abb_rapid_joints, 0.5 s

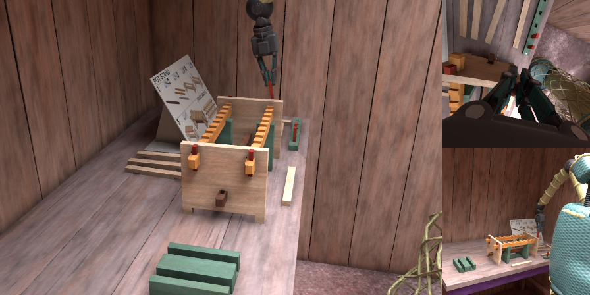R joints 143 8 -7 108 -5 -46 88, 667 -331 263, -19 1 -98, -98 6 20, 9. Torso joints 726. Base. Camera 610 1067 621, 14 -91 -40, -99 -16 0
MoveAbsJ [143.0,7.7,-6.5,107.6,-4.7,-46.1,87.6], vmax, fine, tool0;
g_MoveTo 8.8;
Set_torso [726.4];
Set_base [0.0,0.0,0.0];

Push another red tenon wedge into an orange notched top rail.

MoveAbsJ [142.7,7.9,-6.1,107.2,-4.4,-46.4,87.5], vmax, fine, tool0;
g_MoveTo 0.0;
Set_base [0.1,0.0,0.0];
